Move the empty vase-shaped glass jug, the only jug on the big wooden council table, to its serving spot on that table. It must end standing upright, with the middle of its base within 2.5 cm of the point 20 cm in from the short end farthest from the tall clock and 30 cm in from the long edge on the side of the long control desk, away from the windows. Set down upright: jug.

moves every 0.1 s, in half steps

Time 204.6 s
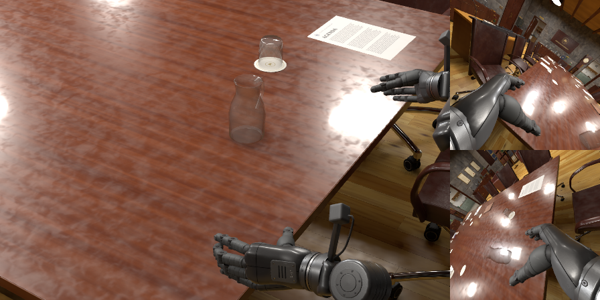C534 R587701617409533527537531587096t515488623i521606624m504606625r487607622l472604602e674716621 L511697480478534591597501523096t515512623i521394624m504394625r487393622l472396602e542743392

R503498499 L503498499
R497498501
R490500504
R473504509
R457510515
R435512522
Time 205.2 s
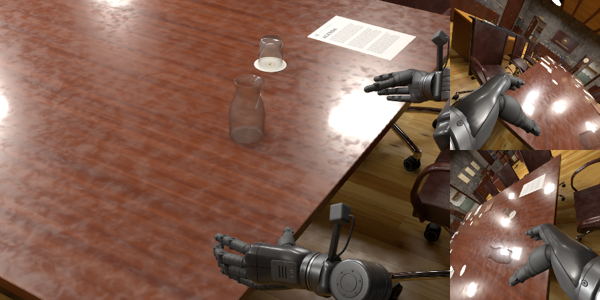C534 R583702618410533527537531587096t515488623i521606624m504606625r487607622l472604602e670718621 L512697480478534591597501523096t515512623i521394624m504394625r487393622l472396602e542743392

R418514528501502498500
R404516531503506493500e403516507
R397518532507514488500e384504499
R392516533510520480500e370496492
R393516531511524477500e367490482
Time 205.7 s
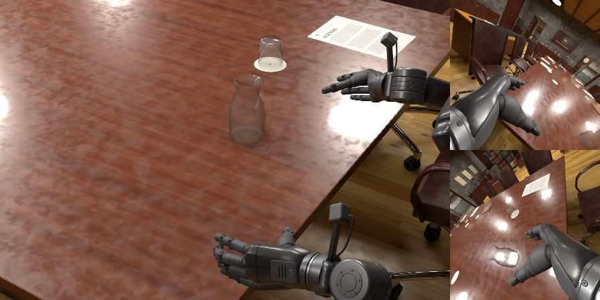C534 R560706626415539534546525585096t515488623i521606624m504606625r487607622l472604602e647720622 L512697480478534591597501523096t515512623i521394624m504394625r487393622l472396602e542742392

R398516530512526475500e374484471
R402518530512526475500e383480464
R410516531511524477500e397480461
R418520532510520480500e410484462
R433518529508516486500 L502498501
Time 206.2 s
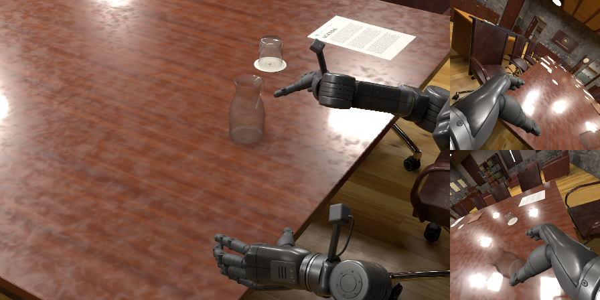C534 R539711633431550552563508577096t515488623i521606624m504606625r487607622l472604602e621716614 L511697480478534591597501523096t515512623i521394624m504394625r487393622l472396602e542743392

R445516525506512490500
R462508519503508493500
R477506515501504496500
R488504508
hold
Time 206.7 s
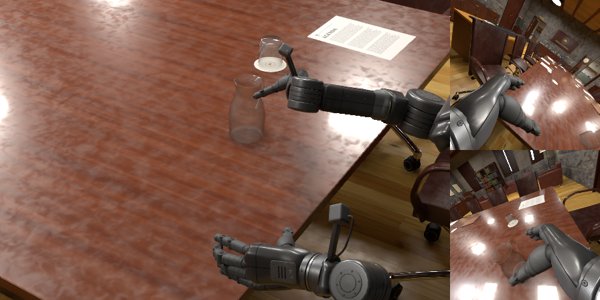C534 R528715639439553559569500572096t515488623i521606624m504606625r487607622l472604602e611715609 L511697480478534591597501523096t515512623i521394624m504394625r487393622l472396602e542742392

hold
hold
hold
hold
R506496500
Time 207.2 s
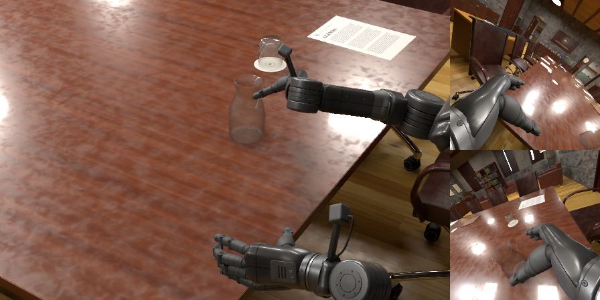C534 R528715639439553559569500572096t515488623i521606624m504606625r487607622l472604602e611715609 L511697480478534591597501523096t515512623i521394624m504394625r487393622l472396602e542742392

hold
hold
hold
R498502506t500503501i500497501m500497500r500497500l500498501
R493508512t500505501i500495501m500495500r500495500l500497502
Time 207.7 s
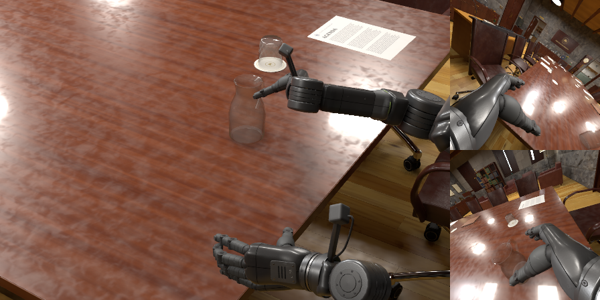C534 R528715639439553559569500572096t515488623i521605624m504606625r487606622l472604602e611715609 L511697480478534591597501523096t515512623i521394624m504394625r487393622l472396602e542742392

R483518521m500495500r500495500
R473526530t500505501i500494500m500495500r500495500
R464534537t500504500m500495500r500495500l500497501
R460538542t500508502i500496501m500498500l500496502e471504480
R462536541t500501500i500499500m500498500l500499500
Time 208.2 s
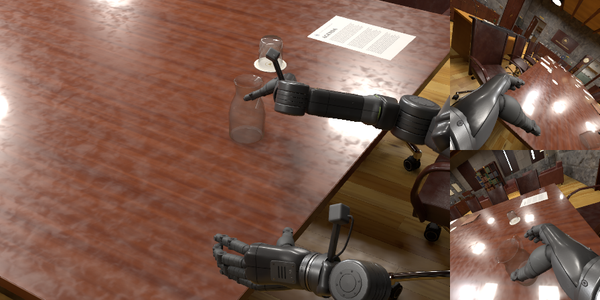C534 R521722646439553559569500572086t515497625i521597625m504598625r488598622l472599605e607717606 L511697480478534591597501523096t515512623i521394624m504394625r487393622l472396602e542742392

R466530538500502500500t500506501i500496501m500498500l500499501
R474524528t500512501i500492501m500496500
R478520523500500500500t500498499i500501500m500499500
R487512516t500495499
R491506512
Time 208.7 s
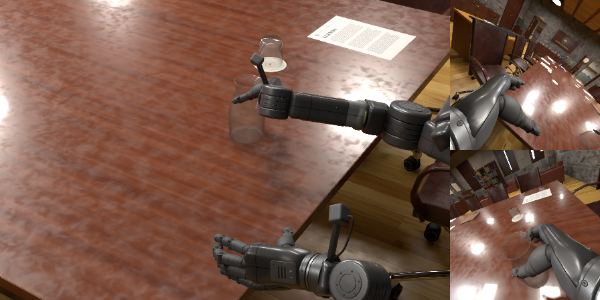C534 R514728653439553559570500572080t515500625i521595626m504596625r488597622l472598606e602718601 L511697480478534591597501523096t515512623i521394624m504394625r487393622l472396602e542742392

hold
hold
R504498500
hold
hold
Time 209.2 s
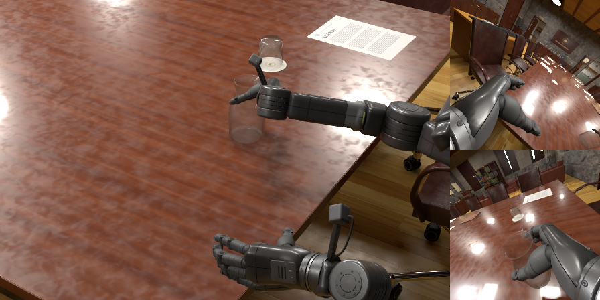C534 R513729654439553559570500572084t515497625i521596626m504596625r488597622l472598606e601718601 L511697480478534591597501523096t515512623i521394624m504394625r487393622l472396602e542742392

Rt500504500i500496500m500494500r500495500l501496502
Rt500510500i500490500m500489500r500489500l501491503
Rt500510500i500490500m500488500r500488500l500490503
Rt500510500i500490500m500488500r500488500l500491502
Rt500509500i500490500m500488500r500501500l500489501
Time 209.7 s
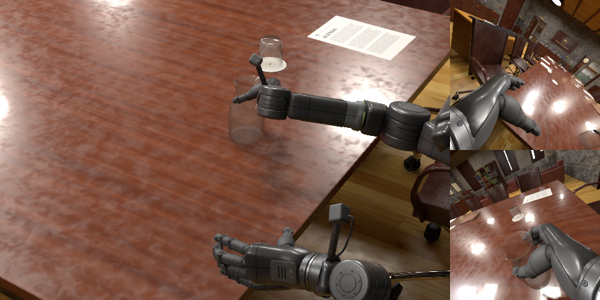C534 R513729654439553559570500572063t515506625i521586626m504584625r488587622l472587609e601718601 L511697480478534591597501523096t515512623i521394624m504394625r487393622l472396602e542742392

Rt500498500i500490500m500499500l500488500
Ri500489500m500502500l500489500
Rt500504500i500499499m500497499r500499500l500498500
Rt501518499i500496499m500494499l500502500
Rt501530497i500491498m500491499r500497500
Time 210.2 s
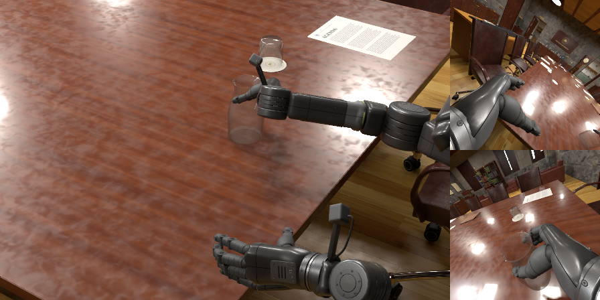C534 R513729654439553559570500572060t515505625i521578626m504582625r488589622l472576609e601718601 L511697480478534591597501523096t515512623i521394624m504394625r487393622l472396602e542743392

R503494499t501530496i499488498m500491499r500496500
R503486499t501530495i499485497m500488498l500499500
R498472488m500487497r500496500l500497500
R492458471i500484497
R485452447502496501500r500496500
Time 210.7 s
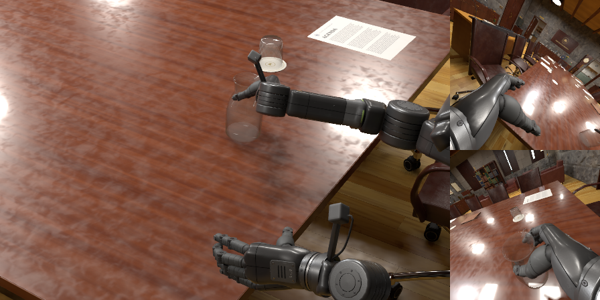C534 R513726653440554559570500572056t515509625i520578625m504582625r487586622l472576609e600716600 L511697480478534591597501523096t515512623i521394624m504394625r487393622l472396602e542742392

R476452424500490500500
R471458409500482500500e484482485
R466466396500476500500e486486486
R467474394500472500500m500491499l500499500e488492487
R464480391500468500500e486498486
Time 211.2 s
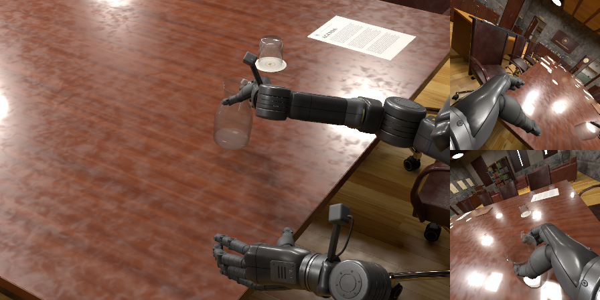C534 R505717630432553550559500581054t515510625i520578625m504580625r487585622l472575609e597713596 L511697480478534591597501523096t515512623i521394624m504394625r487393622l472396602e542742392

R462484390498464499500e486500486
R464488391498462499500e486502486
R465488394498462499500e487502484
R464492391500460500500e485502483
R462496390501460498500e482504480
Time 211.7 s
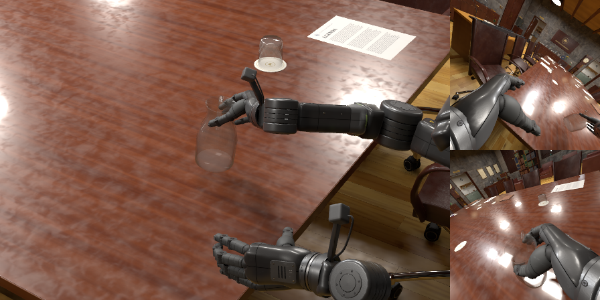C534 R495714603420554526532500595054t515510625i520578625m505580625r487585622l472575609e594713593 L511697480478534591597501523096t515512623i521394624m504394625r487393622l472396602e542742392

R462498395501462498500e481504477
R463500393498464499500e479504472
R464502391498466499500e476506467
R463508393500468500500e474508464
R462512395500470500500e471508459
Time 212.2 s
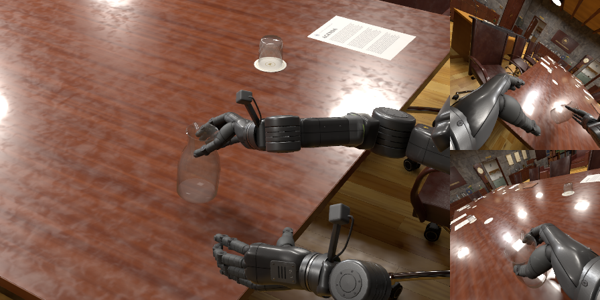C534 R485716576417556502503500600054t515510625i520578625m505580625r487585622l472575609e589714586 L511697480478534591597501523096t515512623i521394624m504394625r487393622l472396602e542742392

R465518402500476500500e472508457
R470520413500484500500e473504453
R478524431500490500500e478494459
R483526446e483486467
R490524466e489484478
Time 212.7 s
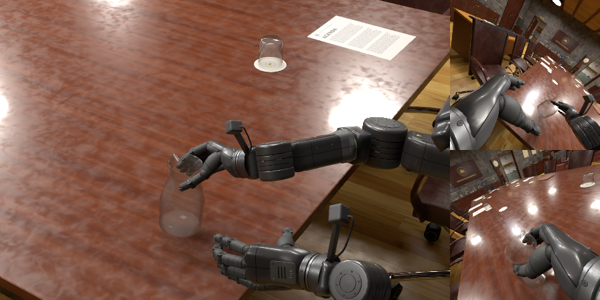C534 R477722556418556492490500599054t515510625i520578625m505580625r487585622l472575609e584714577 L511697479478534591597501523096t515512623i521394624m504394625r487393622l472396602e542742392

R497520481e493490486
R502510494e498494495
R504502500e499498497
Re499500497
hold
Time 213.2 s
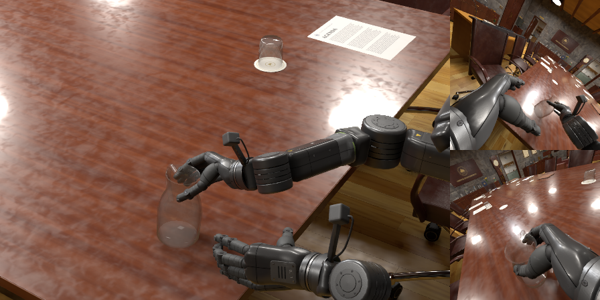C534 R476725553417556491490500599054t515510625i520578625m505580625r487585622l472575609e583712576 L511697480478534591597501523096t515512623i521394624m504394625r487393622l472396602e542742392

hold
hold
R504496500499500497500
R504496500498500495500e497486492
R502496501498500493500e497478490
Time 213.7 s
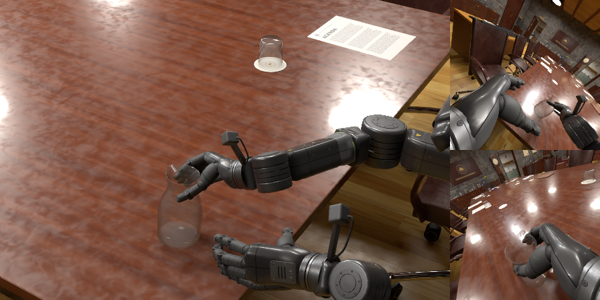C534 R477726553419557491489501599054t515510625i520578625m505580625r487585622l472575609e583712576 L511697480478534591597501523096t515512623i521394624m504394625r487393622l472396602e542742392

R502496501499500491500e496476490
R502500501499500491500
R502502501499500491500
R504504501
R504506500
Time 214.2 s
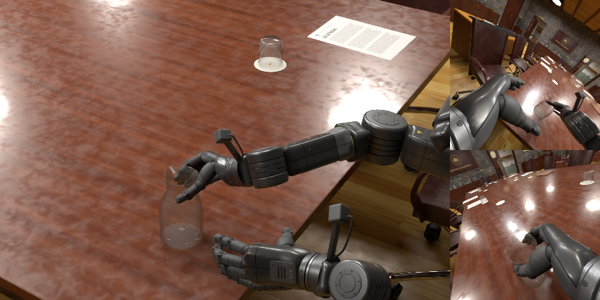C534 R476726553422562491490502599054t515510625i520578625m505580625r487584622l472575609e582708574 L511697480478534591597501523096t515512623i521394624m504394625r487393622l472396602e542742392

R504496501t503529495m499491498r500497499
hold
hold
hold
R504494500
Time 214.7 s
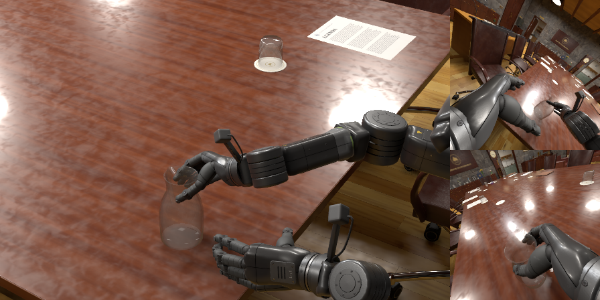C534 R476726553423563491490502599054t516510625i520578625m504580625r487583621l472575609e582708574 L511697480478534591597501523096t515512623i521394624m504394625r487393622l472396602e542742392

hold
R504496500t500526496i501486498m499492499r500498500
Rt500512499i501494499m500496499r500499500
R506496500t500499500i500501500m501500500r500501500
R508496501m500501500l500501500
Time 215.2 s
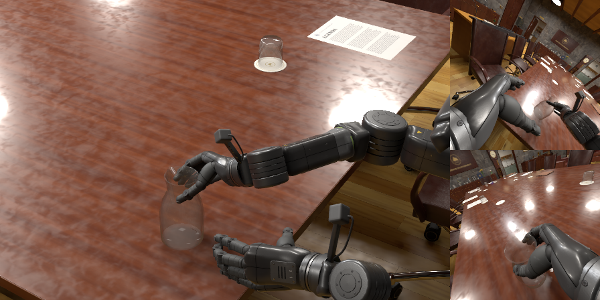C534 R476726553423563491490502599055t516509625i520578625m504580625r487583621l472575609e582708574 L511697480478534591597501523096t515512623i521394624m504394625r487393622l472396602e542742392

R510496502t501499500i500502500m500502500r500502500l500502500
R512496503t501499500i500502500m499502500r500503500l500504500
R516496504t500497500i500504500m500504500r500505500l500505500e505492509
R525494503t499492500i500511500m500509500r500509500l500515499e509488516
R535490505t499486499i501516500m500514500r500511500l500519496e514488525
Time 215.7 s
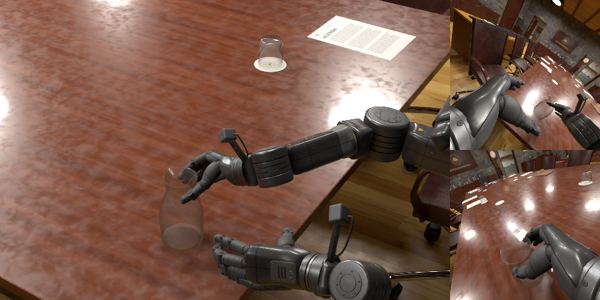C534 R479726553422562491490502599066t516504625i520584625m504585625r487589621l472582610e584707577 L511697479478534591597501523096t515512623i521394624m504394625r487393622l472396602e542742392

R547480506t499484498i501518500m500517500r500513500l500520494
R557468508t500489499m500514500r500513500l500513494
R564452506t500495500i500505500r500508500
R566440507i500503499
R560432506l500499501e528460528
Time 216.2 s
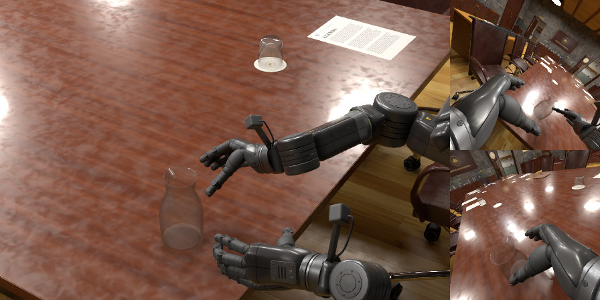C534 R492718555422562491490502599096t515489623i521602625m504604625r487605621l472603603e589703585 L511697480478534591597501523096t515512623i521394624m504394625r487393622l472396602e542742392

R549434507t500501500e525450518
R537440504i500501500l500499501e520454510
R529450503l500501499
R520462504
R514474503
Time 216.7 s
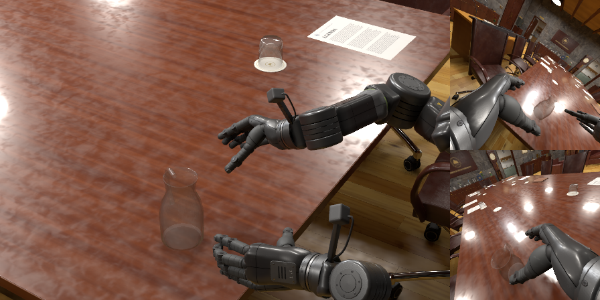C534 R500705556422562491490502599096t515490623i521604625m504604625r487605621l473601604e594694589 L511697479478534591597501523096t515512623i521394624m504394625r487393622l472396602e542742392

R508486501
R504492500
hold
hold
hold
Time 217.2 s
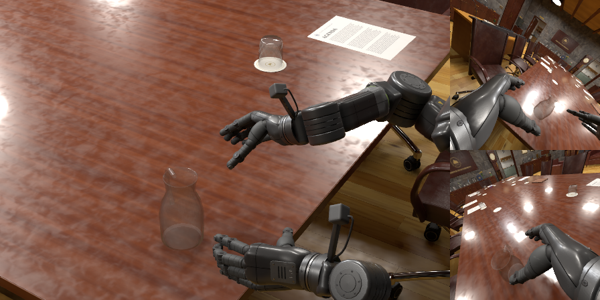C534 R501704556423563491490502599096t515490623i521604625m504604625r487605621l473600605e594694589 L511697480478534591597501523096t515512623i521394624m504394625r487393622l472396602e542742392

hold
hold
hold
hold
hold
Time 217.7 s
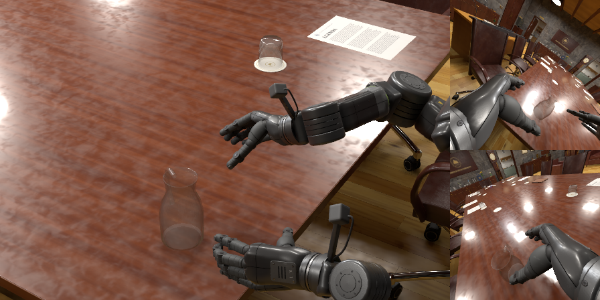C534 R501704556423563491490502599096t515490623i521604625m504604625r487605621l473600605e594694589 L511697480478534591597501523096t515512623i521394624m504394625r487393622l472396602e542742392

hold
hold
hold
hold
hold
